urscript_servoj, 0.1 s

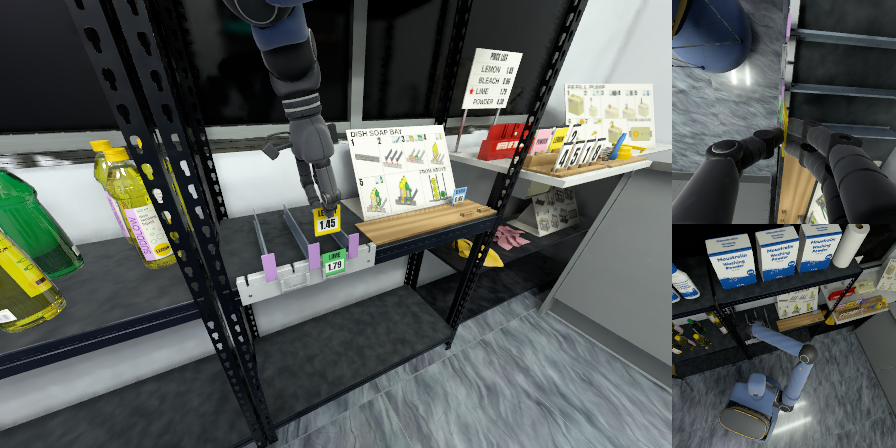R joints 149 2 -107 106 -71 46 151, 553 147 154, 15 -14 -98, 78 63 2, 0, tips 0 -10 177, 15 10 178, -15 10 178. Torso joints 265. Base. Head 14 29. Camera 142 21 347, 85 22 -48, 25 -97 0
servoj([2.6064, 0.0399, -1.8610, 1.8585, -1.2379, 0.8081, 2.6388])
rq_move(255)
set_thumb([0.000, -0.010, 0.177])
set_index([0.015, 0.010, 0.178])
set_middle([-0.015, 0.010, 0.178])
set_torso([0.265])
set_base([0.000, 0.000, 0.0000])
set_head([0.2493, 0.4989])

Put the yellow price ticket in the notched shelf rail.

servoj([2.6043, -0.0012, -1.7838, 1.8723, -1.2301, 0.8208, 2.7398])
set_thumb([0.000, 0.005, 0.170])
set_index([0.015, 0.000, 0.173])
set_middle([-0.015, -0.001, 0.174])
set_torso([0.266])
set_base([0.000, 0.000, -0.0002])
